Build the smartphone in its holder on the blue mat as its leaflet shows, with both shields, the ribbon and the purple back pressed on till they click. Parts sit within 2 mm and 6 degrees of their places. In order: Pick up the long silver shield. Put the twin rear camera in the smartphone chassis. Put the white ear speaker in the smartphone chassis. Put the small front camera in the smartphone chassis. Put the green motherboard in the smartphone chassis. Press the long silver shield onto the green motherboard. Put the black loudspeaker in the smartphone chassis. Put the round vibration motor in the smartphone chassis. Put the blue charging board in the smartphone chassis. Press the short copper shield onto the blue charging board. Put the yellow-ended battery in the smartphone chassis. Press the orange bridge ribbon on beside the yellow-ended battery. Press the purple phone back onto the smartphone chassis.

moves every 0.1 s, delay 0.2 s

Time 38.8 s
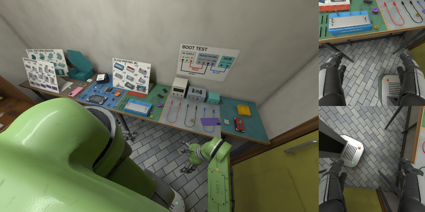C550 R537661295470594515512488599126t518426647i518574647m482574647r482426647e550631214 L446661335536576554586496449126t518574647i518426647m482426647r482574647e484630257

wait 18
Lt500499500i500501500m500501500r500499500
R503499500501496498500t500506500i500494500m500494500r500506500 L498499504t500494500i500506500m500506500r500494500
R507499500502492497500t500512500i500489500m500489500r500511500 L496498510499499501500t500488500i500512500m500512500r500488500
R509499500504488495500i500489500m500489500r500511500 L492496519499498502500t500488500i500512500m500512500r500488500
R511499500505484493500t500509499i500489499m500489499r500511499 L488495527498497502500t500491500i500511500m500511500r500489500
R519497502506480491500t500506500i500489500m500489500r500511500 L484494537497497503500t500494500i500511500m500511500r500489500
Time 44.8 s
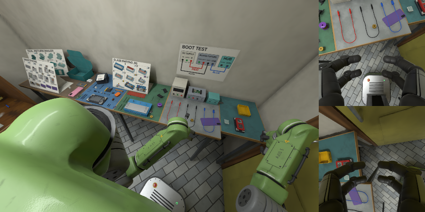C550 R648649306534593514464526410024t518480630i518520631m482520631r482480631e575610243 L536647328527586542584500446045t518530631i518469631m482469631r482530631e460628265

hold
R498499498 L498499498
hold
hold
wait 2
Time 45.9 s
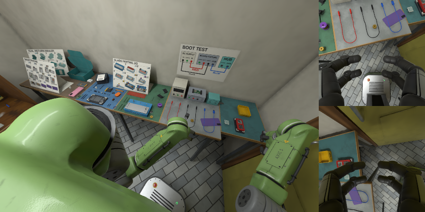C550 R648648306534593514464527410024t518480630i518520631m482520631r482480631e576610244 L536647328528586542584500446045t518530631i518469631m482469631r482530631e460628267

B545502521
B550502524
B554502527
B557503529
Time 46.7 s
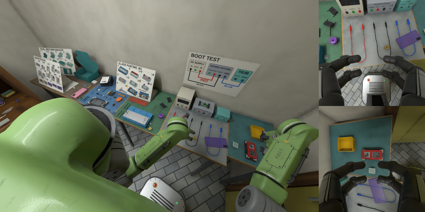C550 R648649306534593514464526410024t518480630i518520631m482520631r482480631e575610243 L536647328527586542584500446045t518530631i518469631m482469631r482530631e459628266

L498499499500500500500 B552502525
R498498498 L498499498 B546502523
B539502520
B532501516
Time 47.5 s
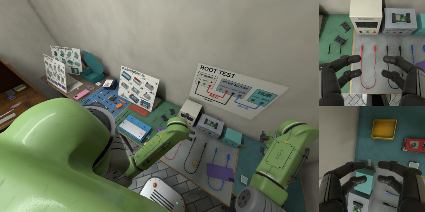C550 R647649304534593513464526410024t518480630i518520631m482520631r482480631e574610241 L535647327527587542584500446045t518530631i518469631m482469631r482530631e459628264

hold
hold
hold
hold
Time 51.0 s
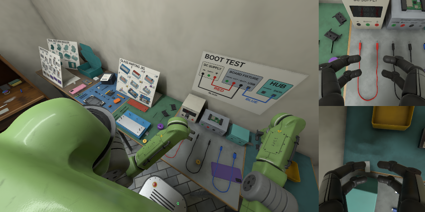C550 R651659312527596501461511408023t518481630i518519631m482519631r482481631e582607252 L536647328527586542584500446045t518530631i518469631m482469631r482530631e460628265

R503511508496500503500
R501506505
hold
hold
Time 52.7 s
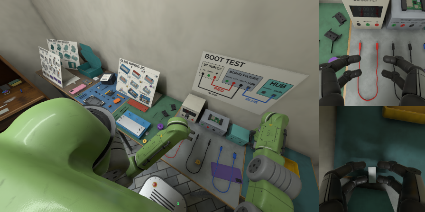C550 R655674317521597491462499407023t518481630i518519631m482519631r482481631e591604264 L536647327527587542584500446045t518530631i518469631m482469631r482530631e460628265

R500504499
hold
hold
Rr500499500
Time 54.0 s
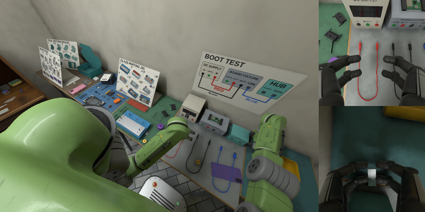C550 R655676317521597491462500407013t518486630i518514631m482515631r482485631e591605264 L536647328527587542584500446045t518530631i518469631m482469631r482530631e460628265

Rt500500499i500497498m500495497r500505497
hold
hold
Rt500500499
Ri500499499
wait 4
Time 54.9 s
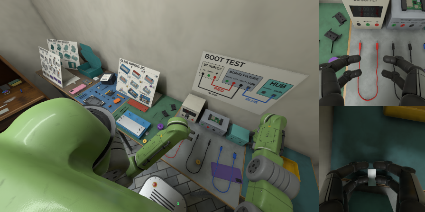C550 R655676317521597491462500407007t518486629i518510628m482515631r482485631e591605264 L536647328527587542584500446045t518530631i518469631m482469631r482530631e460628265

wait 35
R499498499
R499496499
R499493500
R498491500
R497489500
R496485500500499500500
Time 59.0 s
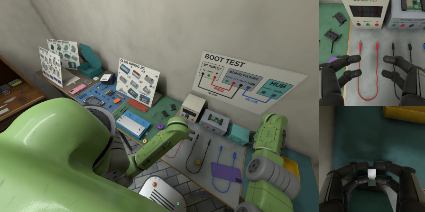C550 R655674317521597491462500407007t518486629i518510628m482515631r482485631e591605264 L536647328527587542584500446045t518530631i518469631m482469631r482530631e460628265

R495482501
R495483501
R495488501
R497493500
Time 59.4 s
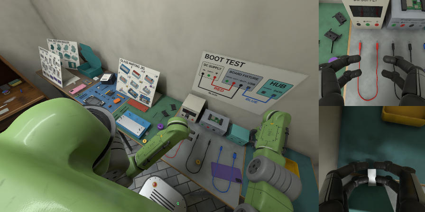C550 R653667317521597492463500407007t518486629i518510628m482515631r482485631e590603264 L536647328527587542584500446045t518530631i518469631m482469631r482530631e460628265

hold
hold
hold
hold
R499493499501496500500 L500500499t500494500i500505500m500505500r500495500
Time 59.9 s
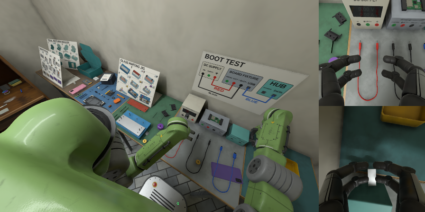C550 R653666317521597491463500407007t518486629i518510628m482515631r482485631e590602264 L536647328527587542584500446045t518530631i518469631m482469631r482530631e460628265

R499487499501491501500 L501501498
R499477499501485501500e499497494 L502501498i500505500m500505500r500495500
R497471497501480501500e497498492 L502501497t500497500i500505500m500505500r500495500
R490465495501476500500 L502501497i500505500m500505500r500495500
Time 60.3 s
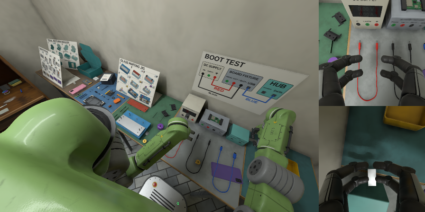C550 R653663317521598494471500404007t518486629i518510628m482515631r482485631e589601263 L536648327527587542584500446036t518525631i518473630m482473630r482527630e460628265

R479465491501474500500 L502502497t500498500
R465476487501473499500 L502502498t500498500r500498500
R456489484500472499500 L502501498t500498498i500505498m500505498r500495498
R455499483500472499500 L502500498t500499500i500500501m500500501r500500501
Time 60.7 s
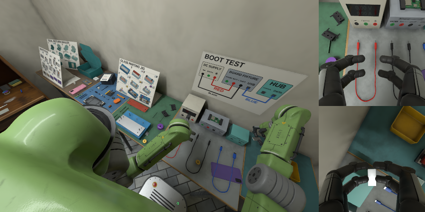C550 R647649315522597504505503400007t518486629i518510628m482515631r482485631e585601257 L537649326527587542584500446029t518523631i518478630m482478630r482522630e460628265

R460502485500473498500e472520472 L501500499t500499499i500503499m500503499r500497499e502499501
R468504488500473497500 L501500499t500500501i500498501m500498501r500502501e501500501
R476504491500473497500
R484502494501473496500
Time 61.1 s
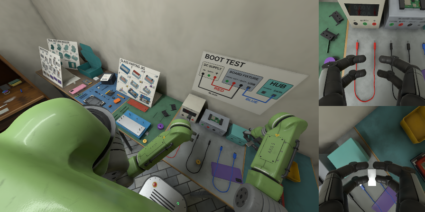C550 R631648310523597513543503410007t518486629i518510628m482515631r482485631e572606244 L539649326527587542584500446025t518521630i518480630m482480630r482520630e461627266

R491501496501474496500
R495500497501477496500
R498500498501482496500
R499501499500488497500
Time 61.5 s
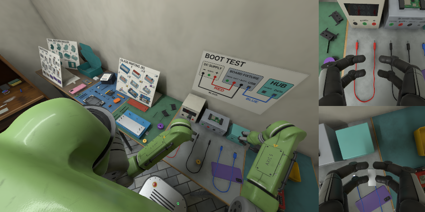C550 R625648308522595523573500432007t518486629i518510628m482515631r482485631e566610236 L539648326527587542584500446027t518521631i518479630m482479630r482521631e461627266

R500500499500493498500
hold
R499499499500499500500
L499500499
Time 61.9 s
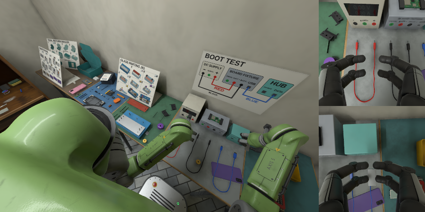C550 R625648308521594527583497445007t518486629i518510628m482515631r482485631e564611234 L539648326527587542584500446027t518521631i518479630m482479630r482521631e461627266

hold
hold
B500502500
B499507500
B498513500
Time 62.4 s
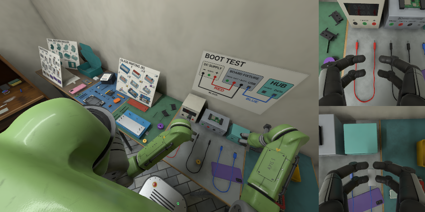C550 R625648308521594527583497445007t518486629i518510628m482515631r482485631e564611234 L539648326527587542584500446027t518521631i518479630m482479630r482521631e461627266

B497518500
B496523500
B495528500
B495533500
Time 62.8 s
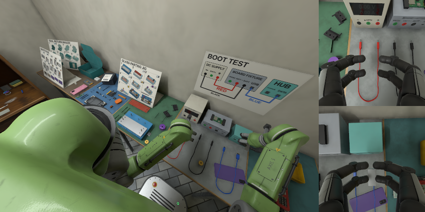C550 R624648308521594527583497445007t518486629i518510628m482515631r482485631e565611234 L538648326527587542584500446027t518521631i518479630m482479630r482521631e461627266

B494537500
B493542500
B493546500
B492550500
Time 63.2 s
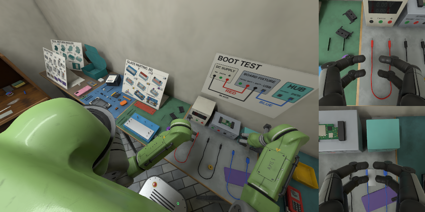C550 R625648308521594527583497445007t518486629i518510628m482515631r482485631e566611233 L538648326527587542584500446027t518521631i518479630m482479630r482521631e462627266

B491554500
B491558500
B491561500
B490564500
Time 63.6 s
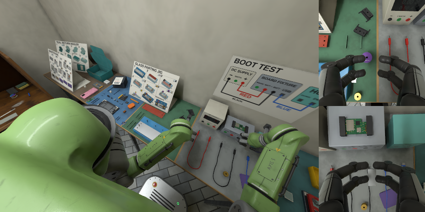C550 R625648308521594527583497445007t518486629i518510628m482515631r482485631e567611233 L538648326527587542584500446027t518521631i518479630m482479630r482521631e463627265

B489566500
B489568500
B489570501
B488572501
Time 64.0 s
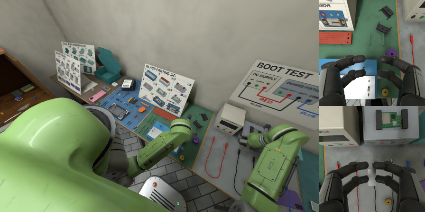C550 R625648308521594527583497445007t518486629i518510628m482515631r482485631e567611233 L539648326527587542584500446027t518521631i518479630m482479630r482521631e464627265

B488574500
R499499500 B488574500
B488575500
B488574500
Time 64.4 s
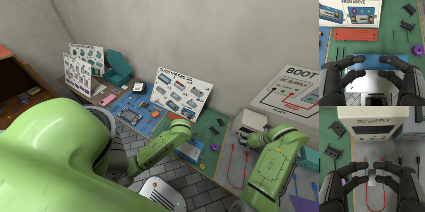C550 R625648308521594527583497445007t518486629i518510628m482515631r482485631e564611234 L539648326527587542584500446027t518521631i518479630m482479630r482521631e461627266

B488574500
B489573500
B489573500
B489571500
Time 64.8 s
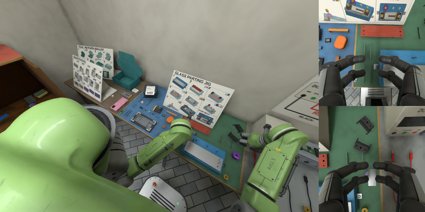C550 R625648308521594527583497445007t518486629i518510628m482515631r482485631e568611232 L539648326527587542584500446027t518521631i518479630m482479630r482521631e464627265

B489569500
B489567500
B490564500
B490561500
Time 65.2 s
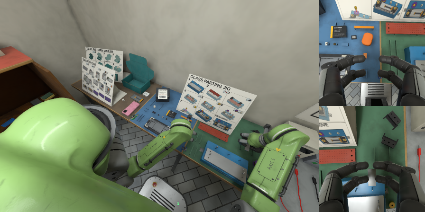C550 R625648308521594527583497445007t518486629i518510628m482515631r482485631e568611232 L539648326527587542584500446027t518521631i518479630m482479630r482521631e464627265

B491558500
B491555500
B492551500
B492547500
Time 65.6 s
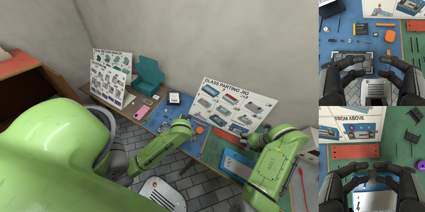C550 R625648308521594527583497445007t518486629i518510628m482515631r482485631e567611233 L539648326527587542584500446027t518521631i518479630m482479630r482521631e464627265

B493542500
B494538500
B495533500
B495529500
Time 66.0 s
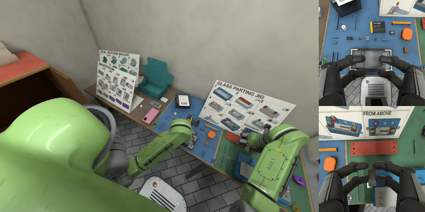C550 R625648308521594527583497445007t518486629i518510628m482515631r482485631e567611233 L539648326528586542584500446027t518521631i518479630m482479630r482521631e463627265

B496523500
B497518500
B498513500
B499508500
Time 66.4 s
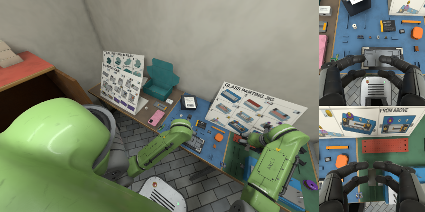C550 R625648308521594527583497445007t518486629i518510628m482515631r482485631e566611233 L539648326528587542584500446027t518521631i518479630m482479630r482521631e462627265

hold
hold
hold
hold
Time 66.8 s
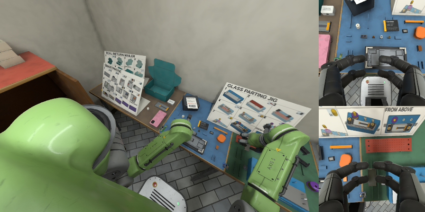C550 R625648308521594527583497445007t518486629i518510628m482515631r482485631e565611234 L539648326527587542584500446027t518521631i518479630m482479630r482521631e461627266

hold
hold
hold
hold
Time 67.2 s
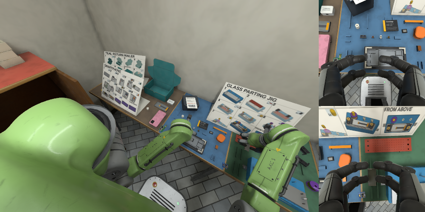C550 R625648308521594527583497445007t518486629i518510628m482515631r482485631e564611234 L539648326527587542584500446027t518521631i518479630m482479630r482521631e461627266

hold
hold
hold
hold
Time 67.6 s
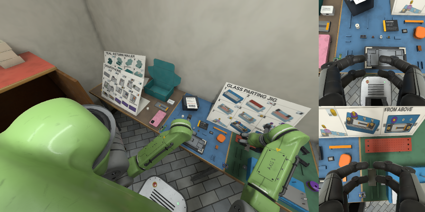C550 R625648308521594527583497445007t518486629i518510628m482515631r482485631e564611234 L539648326527587542584500446027t518521631i518479630m482479630r482521631e461627266

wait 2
L501503506
L504507514
L506513525501500501500
L509517534
L511521542501499501500
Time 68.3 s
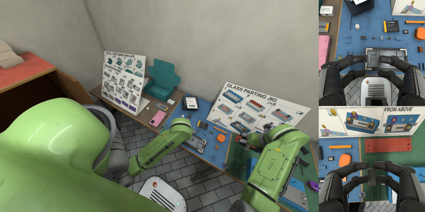C550 R625648308521594527583497445007t518486629i518510628m482515631r482485631e565611234 L540650330527587542584500446027t518521631i518479631m482479631r482521631e464628268

L512523546501499501500
L510522543502500501500
L508518536502500501500
L506512525
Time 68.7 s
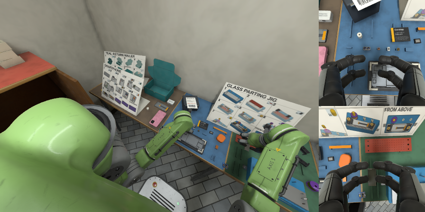C550 R625648308521594527583497445007t518486629i518510628m482515631r482485631e564611234 L545660348525587543584502446027t518521631i518479631m482479631r482521631e474631276

L504507516
L501503507
L499501502
hold
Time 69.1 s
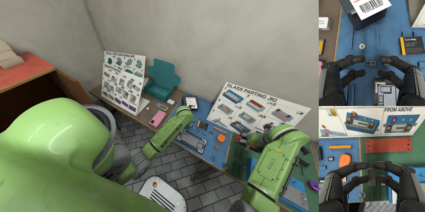C550 R625648307521594527583497445007t518486629i518510628m482515631r482485631e564611234 L547664357524587543584503446027t518521631i518479631m482479631r482521631e477631279

hold
hold
hold
L501504502
L502509504
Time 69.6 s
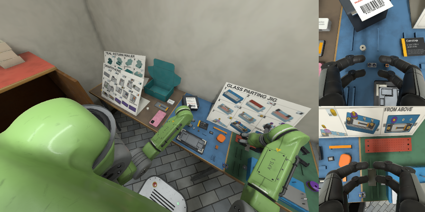C550 R625648308521594527583497445007t518486629i518510628m482515631r482485631e564611234 L547665358524587544584504446027t518521631i518479631m482479631r482521631e477631279

L503512505
L503511504
L502509504
L501507503
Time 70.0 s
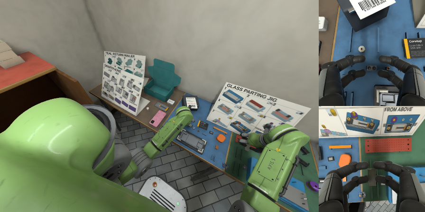C550 R625648308521594527583497445007t518486629i518510628m482515631r482485631e564611234 L548669359524587544584503446027t518521631i518479631m482479631r482521631e478632280

L500504502
L500501500
hold
Lt500496500i500503500m500503500r500497500
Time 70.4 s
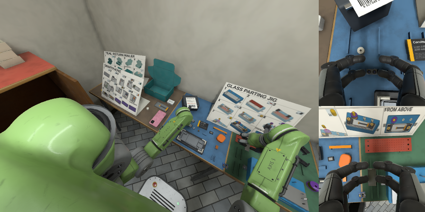C550 R625648308521594527583497445007t518486629i518510628m482515631r482485631e564611234 L549671361524587544584504446027t518521631i518479631m482479631r482521631e479632281

Lt500494500i500505500m500505500r500495500
hold
Lt500501500i500501500m500501500r500499500
Lt500499499i500503498m500504498r500496498
Lt500499498i500504497m500505497r500495497
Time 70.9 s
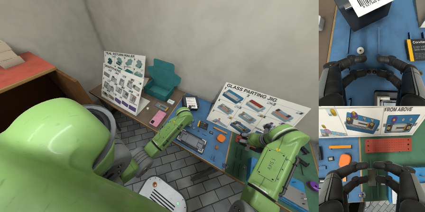C550 R625648308521594527583497445007t518486629i518510628m482515631r482485631e564611234 L549671361524587544584503446018t518517631i518483630m482482631r482518631e479632281

Lt500497498i500505498m500506497r500494497
Lt500498499i500503499
hold
hold
L499499499
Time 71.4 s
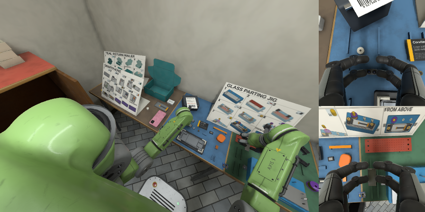C550 R625648308521594527583497445007t518486629i518510628m482515631r482485631e564611234 L549671361524587544584503446011t518515629i518487628m482482631r482518631e479632281

L499496499
L499493499
L499491500
L499490500
L499489500
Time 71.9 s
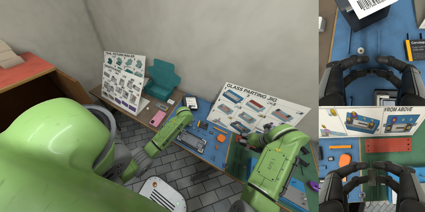C550 R625648308521594527583497445007t518486629i518510628m482515631r482485631e564611234 L549669361524586544584503446011t518514629i518487628m482482631r482518631e479632281

L500490499
L500493499
hold
hold
